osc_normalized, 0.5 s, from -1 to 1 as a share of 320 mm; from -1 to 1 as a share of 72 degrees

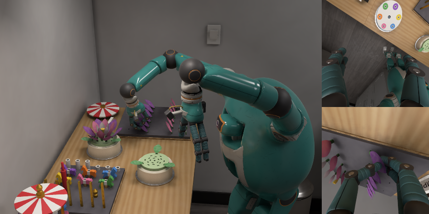R 371 -451 64, -34 -18 -92, 92 -26 -28, 0, tips 0 6 137, 12 18 148, -12 17 148. L 489 375 440, 0 1 -100, 0 -100 -1, 126, tips 0 75 145, 12 -74 147, -12 -74 147. Base. Camera 983 1431 1148, -32 -84 -45, -93 36 -2

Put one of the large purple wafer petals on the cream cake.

[0.000, 0.000, 0.039, 0.000, 0.000, 0.000, 1.00, 0.000, 0.003, -0.004, 0.000, -0.004, 0.000, 0.000, 0.000, 0.000, 0.000, 0.000, 0.000, 0.000, 0.000, 0.000, -1.00, 0.000, 0.000, 0.000, 0.000, 0.000, 0.000, 0.000, 0.000, 0.000, 0.000, 0.000, 0.000]
